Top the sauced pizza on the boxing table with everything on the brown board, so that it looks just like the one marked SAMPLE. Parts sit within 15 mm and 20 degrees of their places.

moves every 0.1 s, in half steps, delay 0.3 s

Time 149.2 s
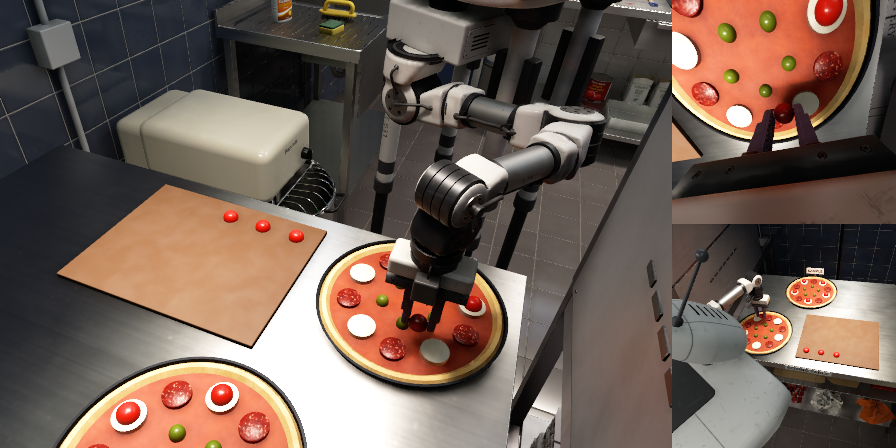C538 R542640364499600501593501464027e605592427

hold
R500500500498500499500
hold
R500500500
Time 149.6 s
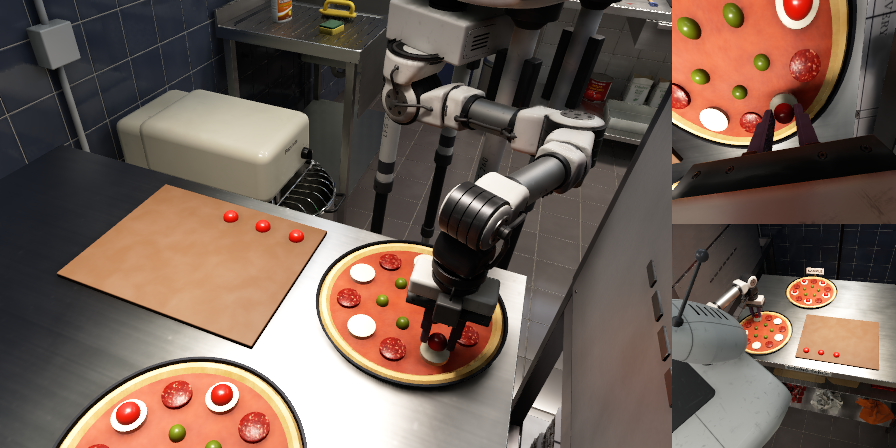C538 R547644360499600501593501464027e606595427

R500502500
R500514500
R500524500
R500524500
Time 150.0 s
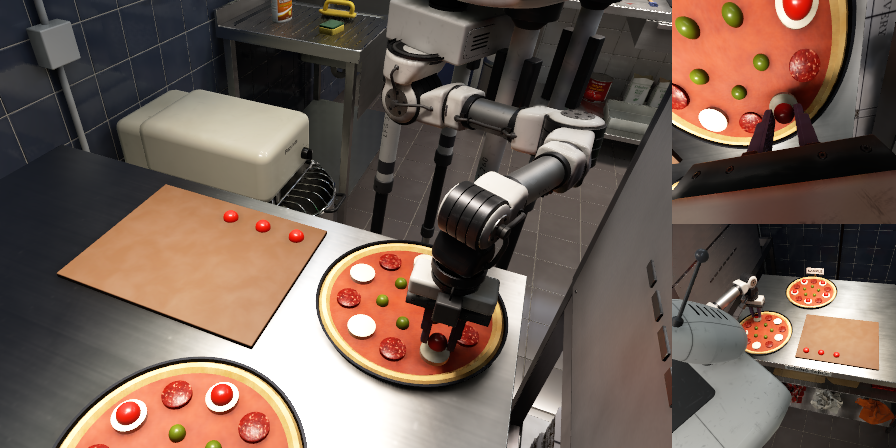C538 R547644360500600500593500464027e606594427

R500514500500500500509
hold
hold
hold
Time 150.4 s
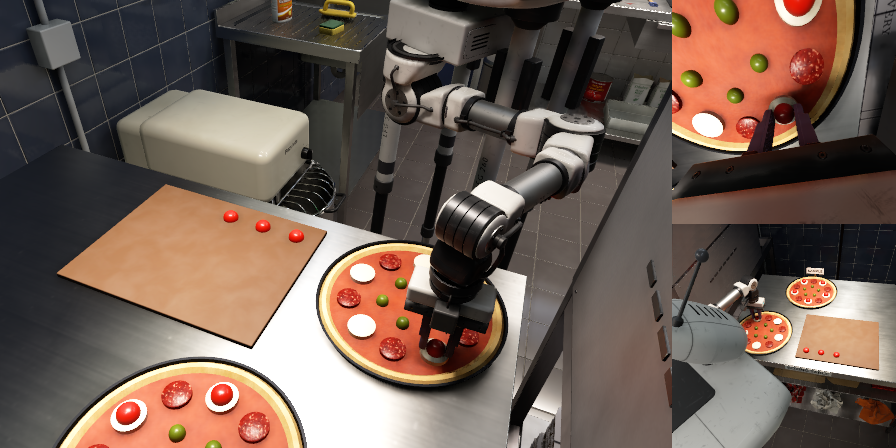C538 R547647360500600500593500463027e606596427

hold
R500500500
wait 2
R500480500
R495460504500500500504
R477452520
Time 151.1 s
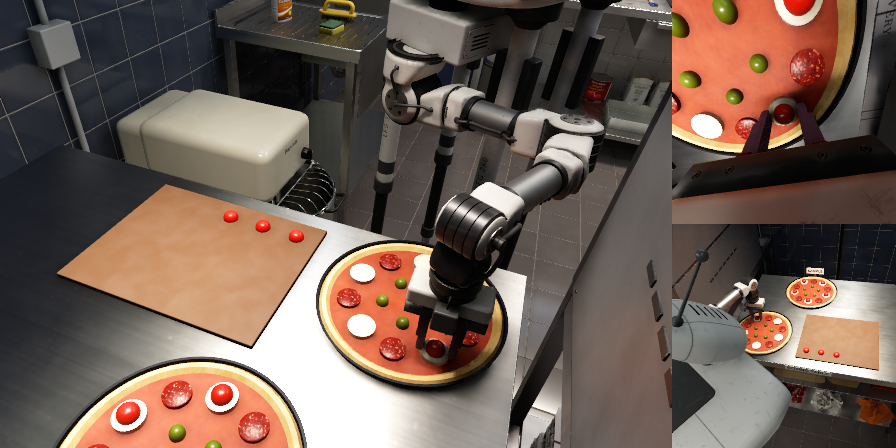C538 R547648360500600500593500464036e606596427

R453458541
R431470560
R420482572
R415492576
